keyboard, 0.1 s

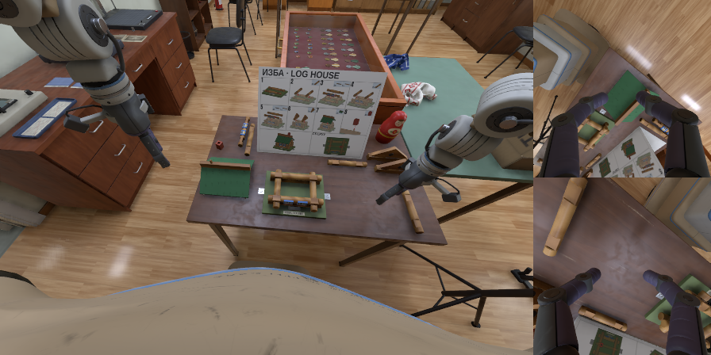R 361 481 244, -4 100 -1, -89 -4 -45, 55, tips 0 -36 146, 0 36 147. L -242 323 271, 0 100 0, -58 0 82, 36, tips 0 26 146, 0 -26 146. Base. Head 5 57. Camera 577, 0 84 54, 100 0 0

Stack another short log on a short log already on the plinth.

R> d28 f4 s3 e6 l1 L> x1
